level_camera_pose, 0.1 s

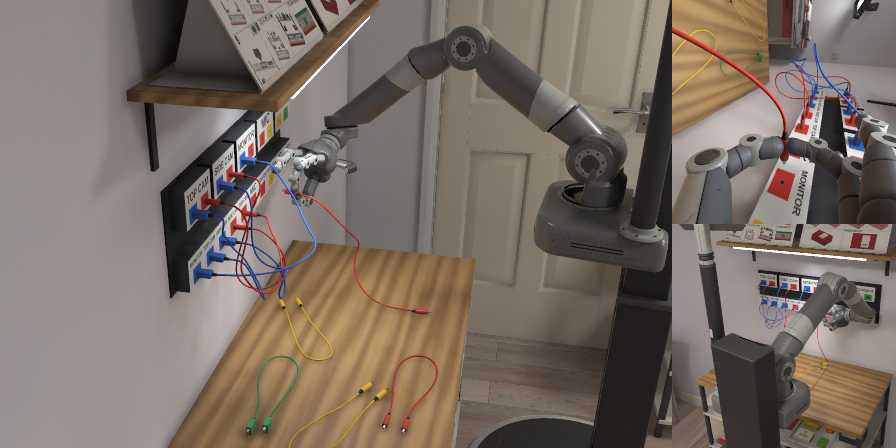R -95 754 1773, -41 33 -85, -9 -94 -33, 3, tips 0 -13 156, 30 99 174, 0 13 159, -30 78 178. Base. Camera 1852, 0 42 91, 100 -1 0
R476688693459533415491406467003t500500500i500500500m500500500r500500500 B500500500

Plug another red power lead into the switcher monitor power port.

R476688693459533415491406467000t500517488m500472481r500497500
